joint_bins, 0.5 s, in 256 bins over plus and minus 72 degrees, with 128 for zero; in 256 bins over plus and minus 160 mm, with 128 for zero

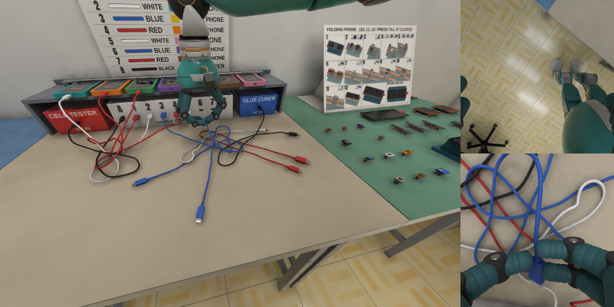R joints 64 62 -61 97 79 -84 -25, 467 -272 64, 0 0 -100, 31 95 0, 5, tips 0 -12 131, 12 7 130, -12 11 130. L joints -3 145 30 86 -36 101 -69, 346 330 490, 0 0 -100, 0 -100 0, 126, tips 0 75 145, 12 -74 147, -12 -74 147. Torso joints 487. Base. Head -46 39. Camera 168 -62 255, 54 -56 -63, -72 -70 0

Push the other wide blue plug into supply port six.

127 128 124 152 124 128 101 0 128 129 127 128 128 128 128 128 128 128 128 128 128 128 128 128 255 128 128 128 128 128 128 128 128 128 128 128 128 128 128 128
